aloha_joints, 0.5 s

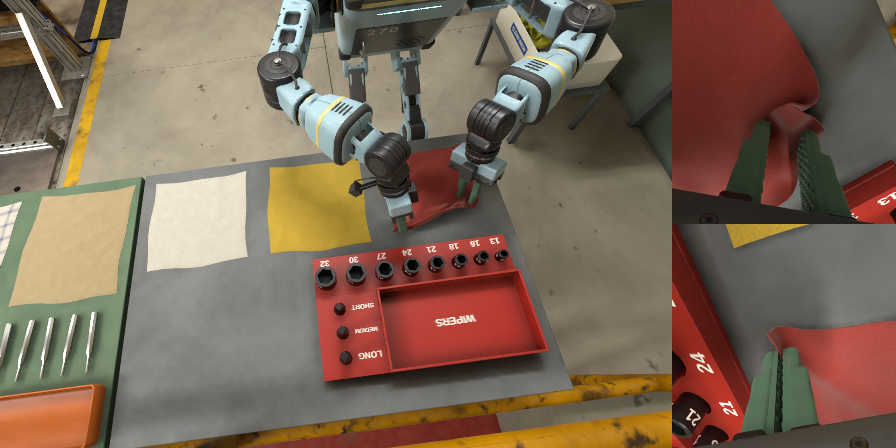R joints 126 21 -91 66 -95 68 -45, 714 -109 27, 33 18 -93, -94 1 -33, 2. L joints 132 17 -99 77 -96 74 9, 655 67 22, 29 -3 -96, 77 61 21, 22. Torso joints 278. Base. Camera 1029 -267 775, -42 0 -91, 12 99 -6
[2.299, 0.295, -1.734, 1.339, -1.676, 1.292, 0.149, 0.20, 2.207, 0.365, -1.597, 1.150, -1.653, 1.193, -0.791, 0.02, 0.278, 0.000, 0.000, 0.000]

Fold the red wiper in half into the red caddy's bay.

[2.320, 0.291, -1.693, 1.287, -1.594, 1.349, 0.012, 0.20, 2.207, 0.365, -1.597, 1.150, -1.653, 1.192, -0.791, 0.00, 0.278, 0.000, 0.000, 0.000]
